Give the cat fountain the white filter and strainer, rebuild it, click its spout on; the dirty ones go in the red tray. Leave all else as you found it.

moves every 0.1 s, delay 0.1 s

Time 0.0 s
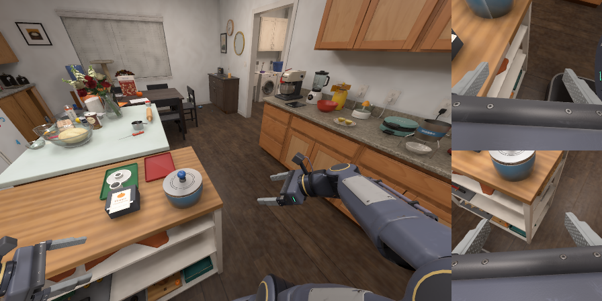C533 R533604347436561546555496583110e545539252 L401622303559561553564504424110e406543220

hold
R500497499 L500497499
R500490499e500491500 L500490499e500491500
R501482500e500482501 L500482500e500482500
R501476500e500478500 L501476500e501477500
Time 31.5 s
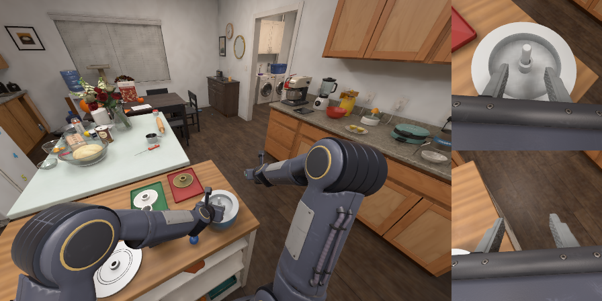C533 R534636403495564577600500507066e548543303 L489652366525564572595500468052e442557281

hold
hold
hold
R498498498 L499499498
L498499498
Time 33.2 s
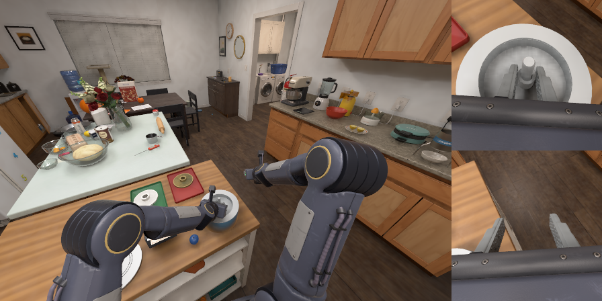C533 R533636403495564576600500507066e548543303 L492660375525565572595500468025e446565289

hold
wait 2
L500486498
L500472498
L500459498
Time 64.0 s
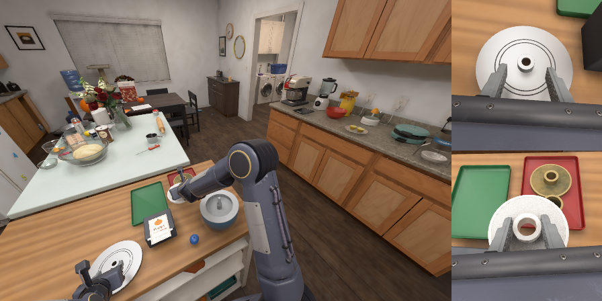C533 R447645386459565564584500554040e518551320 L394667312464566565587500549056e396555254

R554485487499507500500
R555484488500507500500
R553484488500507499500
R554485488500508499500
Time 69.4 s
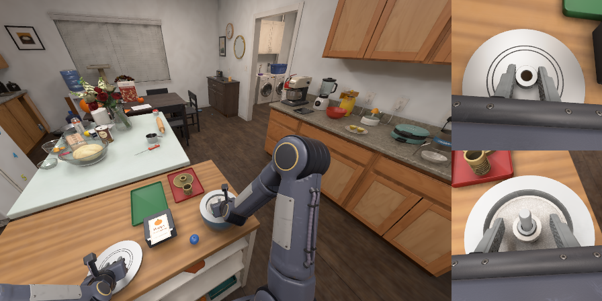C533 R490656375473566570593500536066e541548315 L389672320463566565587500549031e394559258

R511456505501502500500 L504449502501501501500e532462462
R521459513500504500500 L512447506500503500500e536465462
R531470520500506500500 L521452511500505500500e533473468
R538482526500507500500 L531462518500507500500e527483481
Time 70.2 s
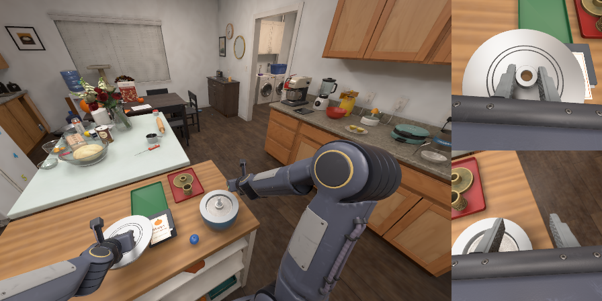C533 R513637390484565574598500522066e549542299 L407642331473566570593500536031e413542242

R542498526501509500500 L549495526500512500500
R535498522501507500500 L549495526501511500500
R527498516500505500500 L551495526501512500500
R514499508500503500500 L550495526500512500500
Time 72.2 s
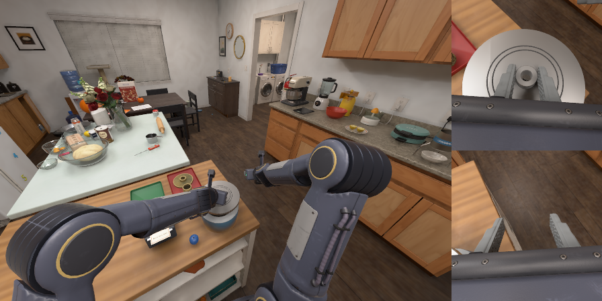C533 R534636403495564576600500507066e550544303 L492640375524566571595500468031e444555279

R500499499
L499503498
L498510498
L499517498e520504503
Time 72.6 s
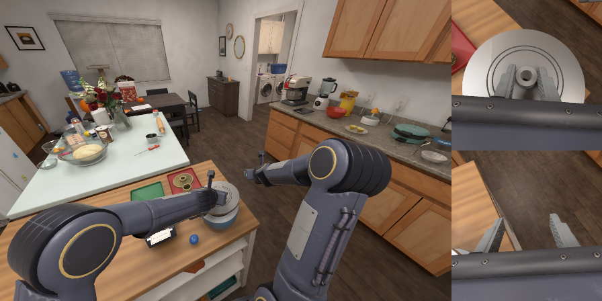C533 R534636403494564576600500507066e550544303 L491641375524566571595500468031e444555279

L499522498e515508508
L499524498e499512514
L499523498e485516518
L499515499e485513514
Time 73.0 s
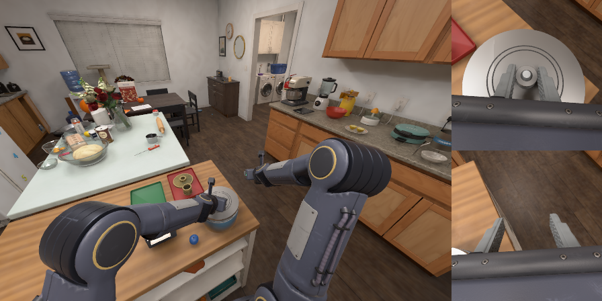C533 R534636403494564576600500507066e550544303 L491652375524566571595500468031e447560284

L499506498500500500500e493506507
Le499501502
hold
hold
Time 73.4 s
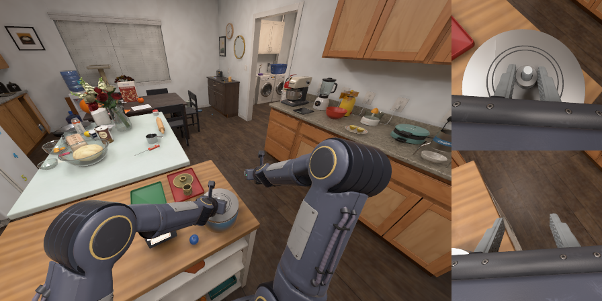C533 R534636403494564576600500507066e550544304 L491654375524566571595500468031e445561286

L500500499500500500525
hold
hold
hold
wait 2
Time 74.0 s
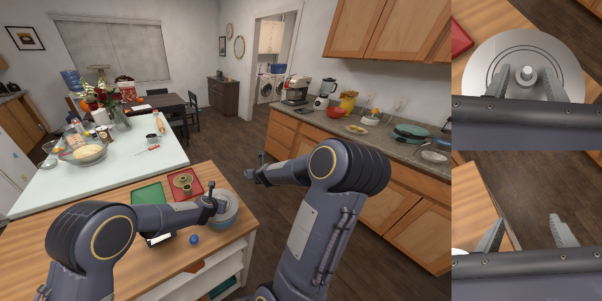C533 R534636403494564576600500507066e550544304 L491654375524566571595500468056e445561286

hold
hold
L498494493
L495486484
L489482473500500500506
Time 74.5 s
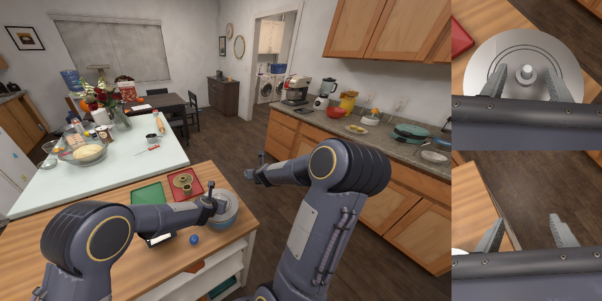C533 R534636403494564576600500507066e550544303 L490651372524566571595500468056e443559283

L482486463500499500500
L474497458500497500500
L469510457500495500500
L467518457500495500500
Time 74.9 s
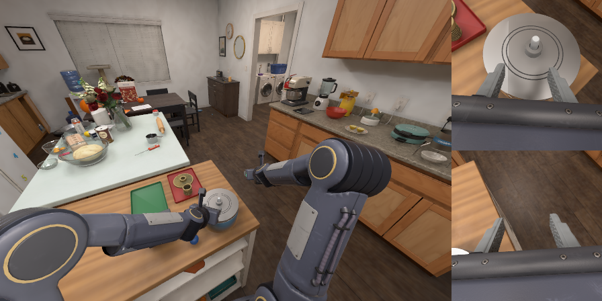C533 R534636403494564576600500507066e550544304 L480650356521566572596500472062e429554277

L468521458500495500500
L469523460500495500500
L470528461500495500500e475515505
L476531468500496500500e480520513
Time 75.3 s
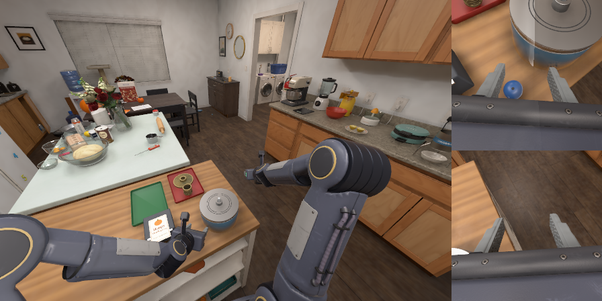C533 R534636403494564576600500507066e550544304 L468659341516566574598500478062e418556276

L485530480e486524519
L493523490500499500500e492521517
L497511496
hold
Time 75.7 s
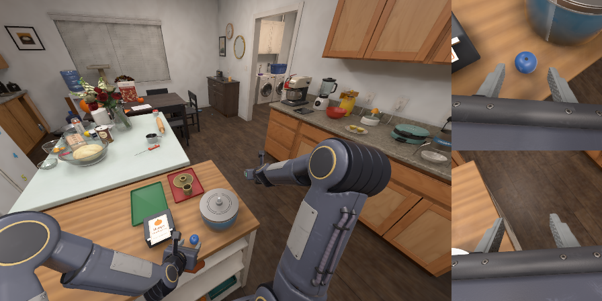C533 R534636403495564576600500507066e550544303 L462670334514566574598500481062e412566283

hold
hold
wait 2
L498500498
hold
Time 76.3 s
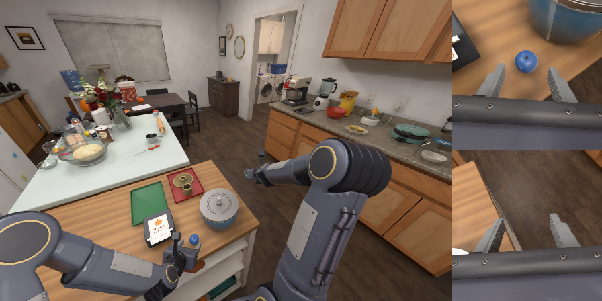C533 R534636403494564576600500507066e550544304 L462670334514566574598500481062e411566283

hold
hold
L501505508
L503511517
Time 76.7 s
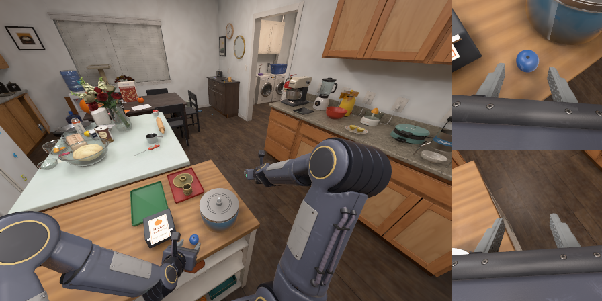C533 R534636403494564576600500507066e550544304 L462670334514566574598500481062e411566283

L504516521
L504517519501500500460
L502513511501500500460
L500507503500500500460
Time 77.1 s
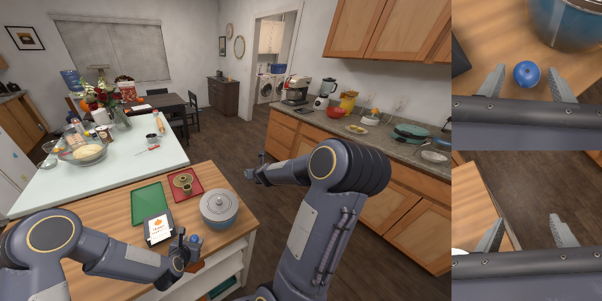C533 R534636403495564576600500507066e550544303 L464677343514565574598500481062e413574290

L499502499
L499500499500500500460
L500500499500500500490
L500500499500500500490
L500500499500500500490
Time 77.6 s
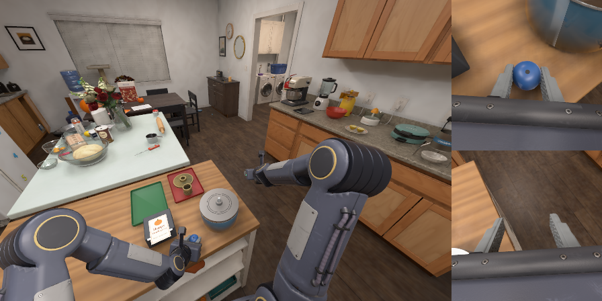C533 R534636403494564576600500507066e550544304 L464678343514565574598500481037e412575291

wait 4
L500487499
L500473499
L502459500
L504452503e514457466
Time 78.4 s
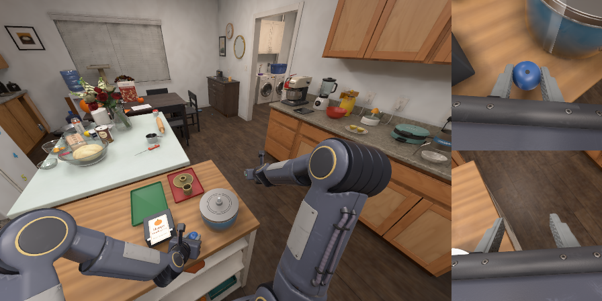C533 R534636403494564576600500507066e550544303 L464671343514566574598500481037e413570287

L511452512500502500500e521461468
L519458522500503500500
L526466531500504500500
L530475535500504500500
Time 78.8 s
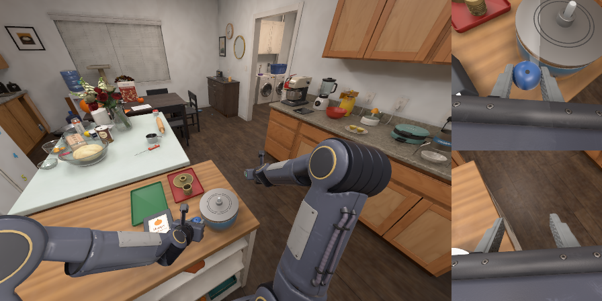C533 R534636403495564576600500507066e550544304 L472650352517566573597500477037e424553274

L532480537500504500500
L531480535501504500500
L524484526501504500500
L516488518
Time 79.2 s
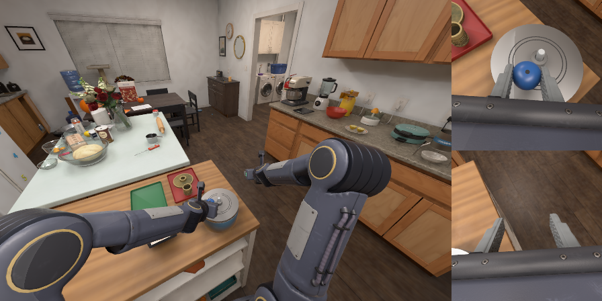C533 R534636403495564576600500507066e550544303 L484643367521566572596500471037e441552275

L512491515500502500500
L513491515501502500500
L511497513
L506508509500501500500
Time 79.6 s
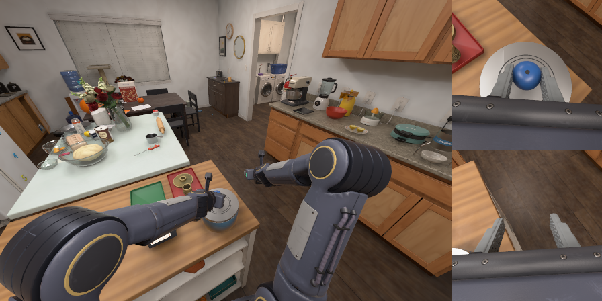C533 R534636403494564576600500507066e550544304 L490640374523565572595501469037e448553276

L505510505
L503504501
hold
hold
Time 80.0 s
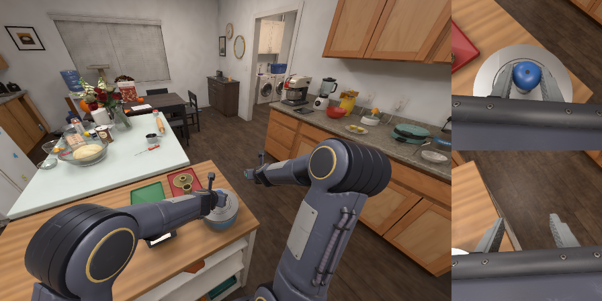C533 R534636403494564576600500507066e550544303 L492643375524565572595500468037e451555278

hold
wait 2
L499501499
L499503499e498503503
L500504499
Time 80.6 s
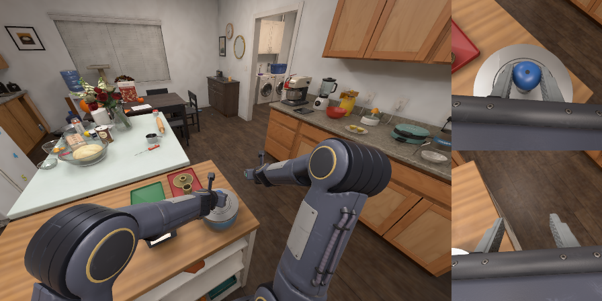C533 R534636403494564576600500507066e550544303 L491643375524565572595500468037e451555279

L499505498
L500505498
L500506498
L499505499
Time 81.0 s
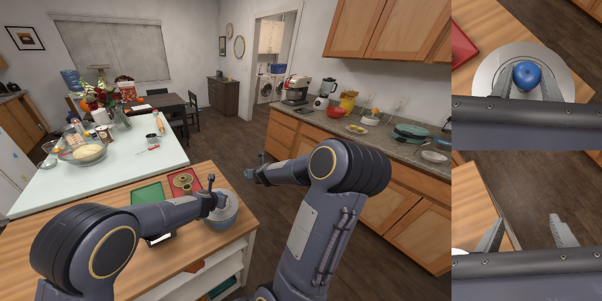C533 R534636403495564576600500507066e550544303 L491645375524565572595500468037e450556280

L499505499
L499505499
L500505499
L500505499
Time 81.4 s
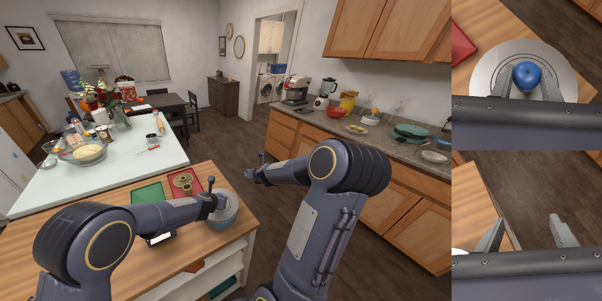C533 R534636403494564576600500507066e550544303 L491648375524565572595500468037e446558283

L499506498
L499509498
L499511498
L499514498
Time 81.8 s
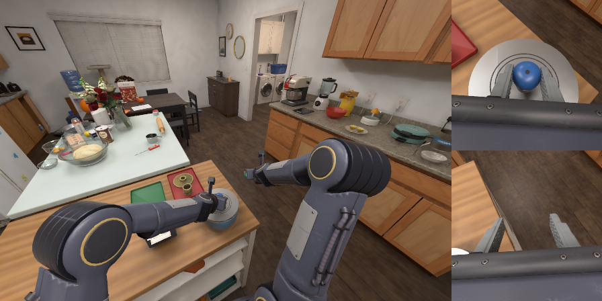C533 R534636404494564576600500507066e550544304 L491648376524564573595500468037e444559284

L499515499
L499518499
L499500499498500500500
hold
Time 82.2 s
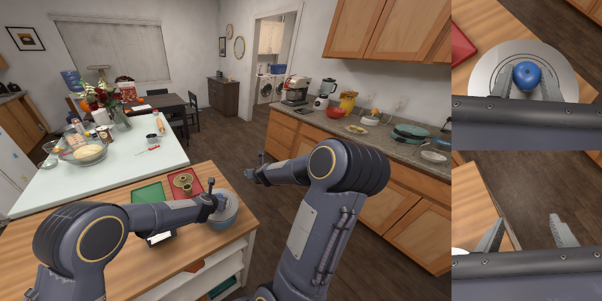C533 R534636404495564577600500507066e550544304 L492649376524563574595500468038e443560285

hold
L499500499500500500500
hold
hold
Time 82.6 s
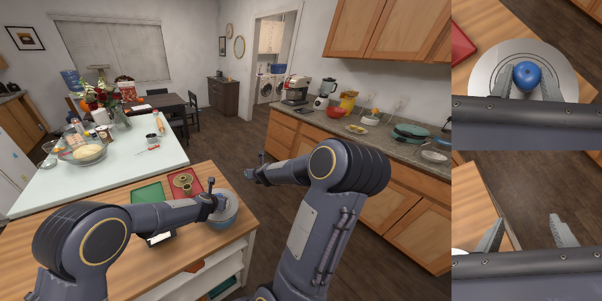C533 R534636403494564576600500507066e550544304 L491648376524564573595500468037e444559284

L499498499499500500500
L499497499
hold
hold
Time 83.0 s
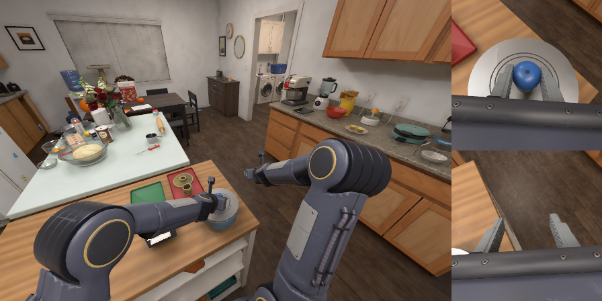C533 R534636403494564576600500507066e550544303 L491648375524565572595500468037e446558283

L499499498
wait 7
L499499498500500500524
hold
hold
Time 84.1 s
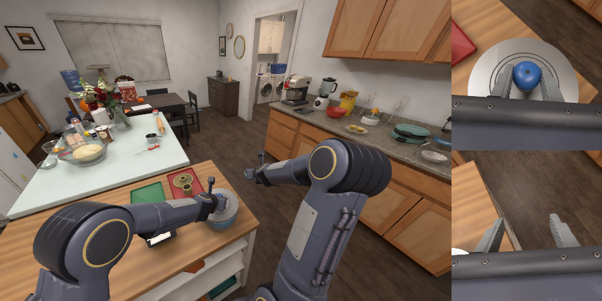C533 R534636403494564576600500507066e550544303 L491648375524565572595500468037e446558283

hold
hold
hold
hold
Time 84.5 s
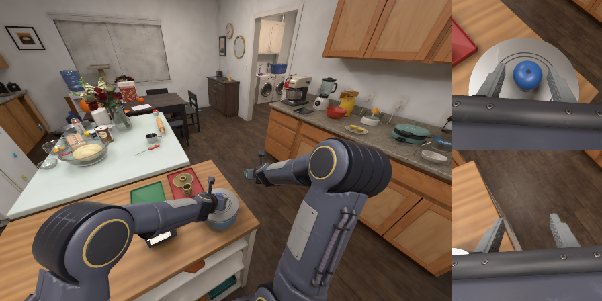C533 R534636403494564576600500507066e550544303 L491648375524565572595500468061e446558283

L499495494
L496487488
L493479479
L491473470
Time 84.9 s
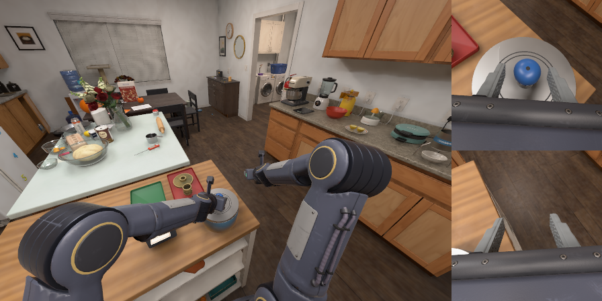C533 R534636403494564576600500507066e550544303 L490644371524565572595500468061e445554278

L489470465
L489471465
L491474469
L493480476
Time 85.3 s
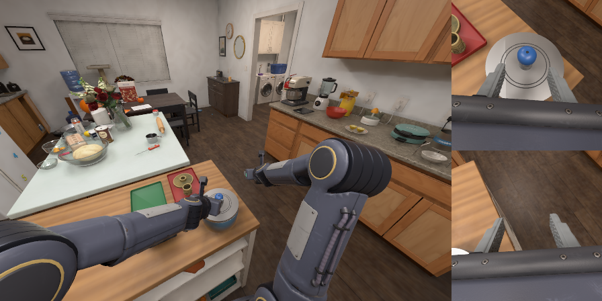C533 R534636403494564576600500507066e550544303 L486632359524565572595500468061e442546266

L496488485
L498495492
L499499497
hold
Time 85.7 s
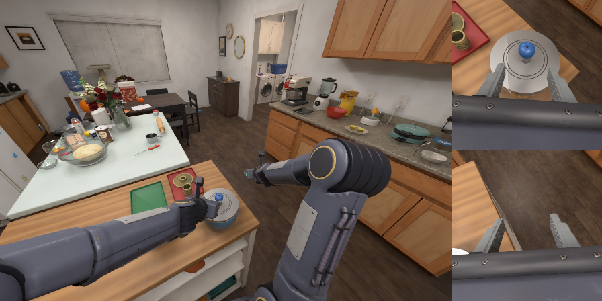C533 R534636404494564576600500507066e550544304 L484628354524565572595500468061e438542258

hold
hold
hold
hold
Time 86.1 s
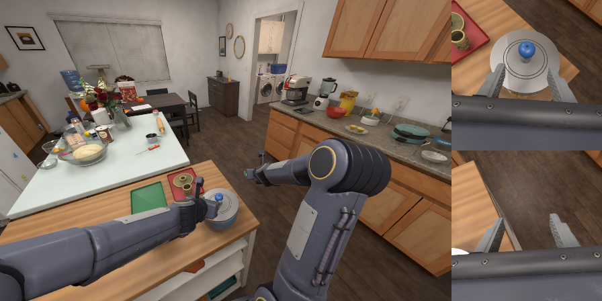C533 R534636403494564576600500507066e550544304 L484628354524565572595500468061e438542258

hold
hold
hold
hold
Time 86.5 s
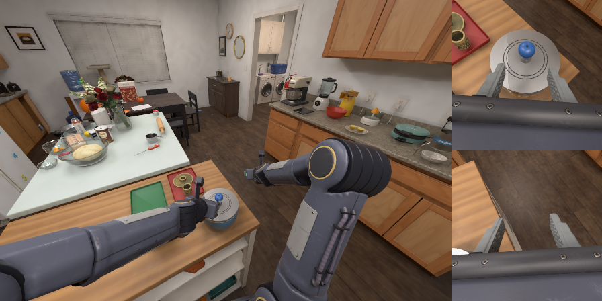C533 R534636403494564576600500507066e550544303 L484628354524565572595500468061e438542258

done
